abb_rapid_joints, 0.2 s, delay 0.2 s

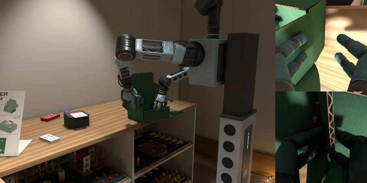R joints 69 34 -99 95 66 -63 -25, 457 -90 776, 10 11 -99, -5 99 10, 0, tips 18 -1 127, 19 13 129, -19 8 127, -19 -9 127. L joints 107 56 -135 110 106 -30 -58, 464 169 869, 18 -46 -87, 14 88 -44, 47, tips 19 33 131, 19 -30 131, -19 -34 131, -19 33 131. Torso joints 706. Base. Camera -526 1220 1230, 66 -73 -18, -74 -67 0
T_ROB_R: MoveAbsJ [68.7,33.7,-99.3,95.3,66.2,-63.4,-24.8], vmax, fine, tool0;
T_ROB_R: g_MoveTo 0.0;
T_ROB_R: Set_thumb [18.1,-0.9,127.2];
T_ROB_R: Set_index [18.6,13.0,128.7];
T_ROB_R: Set_middle [-18.6,7.6,126.9];
T_ROB_R: Set_ring [-18.6,-8.6,126.6];
T_ROB_L: MoveAbsJ [107.0,55.6,-135.4,110.0,106.4,-30.2,-58.0], vmax, fine, tool0;
T_ROB_L: g_MoveTo 47.1;
T_ROB_L: Set_thumb [18.6,32.9,131.1];
T_ROB_L: Set_index [18.6,-30.4,130.8];
T_ROB_L: Set_middle [-18.6,-33.6,131.2];
T_ROB_L: Set_ring [-18.6,33.1,130.9];
Set_torso [706.0];
Set_base [0.0,0.0,0.0];

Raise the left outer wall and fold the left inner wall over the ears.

T_ROB_R: MoveAbsJ [68.3,33.4,-99.7,94.8,65.7,-63.0,-24.8], vmax, fine, tool0;
T_ROB_R: Set_thumb [18.3,7.1,123.3];
T_ROB_R: Set_index [18.6,3.1,125.5];
T_ROB_R: Set_middle [-18.6,-1.2,123.0];
T_ROB_R: Set_ring [-18.6,-1.9,124.2];
T_ROB_L: MoveAbsJ [105.5,54.4,-132.8,107.7,111.1,-33.4,-60.1], vmax, fine, tool0;
T_ROB_L: g_MoveTo 53.4;
T_ROB_L: Set_thumb [18.6,33.0,131.1];
T_ROB_L: Set_index [18.6,-36.0,131.2];
T_ROB_L: Set_middle [-18.6,-33.6,131.0];
T_ROB_L: Set_ring [-18.6,33.0,130.9];
Set_torso [703.3];
Set_base [0.1,0.0,0.0];
